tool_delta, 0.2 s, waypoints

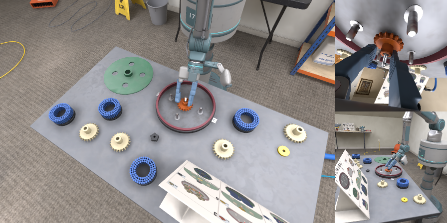R 59 643 424, -18 76 -63, 96 0 -28, 37. Base. Camera 694, -4 86 51, 100 5 0

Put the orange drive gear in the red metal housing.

R494502494500500500500
